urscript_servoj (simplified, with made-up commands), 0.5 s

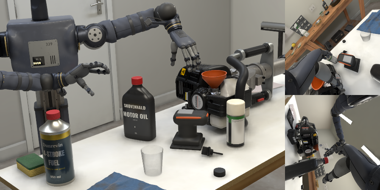R joints 84 10 -114 127 -46 -53 73, 335 207 221, 65 70 -29, -40 64 65, 96, tips 15 -10 124, 21 102 126, 4 104 125, -12 104 122, -28 102 104. L joints 18 102 -5 106 83 -69 38, 471 513 288, 0 1 -100, -94 -35 0, 96, tips 15 13 123, 21 -105 124, 4 -107 125, -13 -107 121, -28 -101 104. Torso joints 764. Camera 2167 42 740, -94 17 -30, 20 98 -5
right: servoj([1.4634, 0.1771, -1.9967, 2.2104, -0.8086, -0.9309, 1.2814])
right: rq_move(0)
right: set_thumb([0.015, -0.010, 0.124])
right: set_index([0.021, 0.102, 0.126])
right: set_middle([0.004, 0.104, 0.125])
right: set_ring([-0.012, 0.104, 0.122])
right: set_little([-0.028, 0.102, 0.104])
left: servoj([0.3121, 1.7876, -0.0878, 1.8528, 1.4465, -1.2043, 0.6545])
left: rq_move(0)
left: set_thumb([0.015, 0.013, 0.123])
left: set_index([0.021, -0.105, 0.124])
left: set_middle([0.004, -0.107, 0.125])
left: set_ring([-0.013, -0.107, 0.121])
left: set_little([-0.028, -0.101, 0.104])
set_torso([0.764])

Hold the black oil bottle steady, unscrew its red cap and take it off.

right: servoj([1.4641, 0.1663, -2.0017, 2.1547, -0.8283, -0.7990, 1.1576])
right: set_thumb([0.015, -0.009, 0.124])
right: set_index([0.021, 0.104, 0.126])
right: set_middle([0.004, 0.104, 0.126])
right: set_ring([-0.013, 0.104, 0.122])
right: set_little([-0.028, 0.103, 0.103])
left: servoj([0.2971, 1.7145, -0.0104, 1.9045, 1.5826, -1.1803, 0.3508])
left: set_little([-0.029, -0.104, 0.102])
set_torso([0.766])
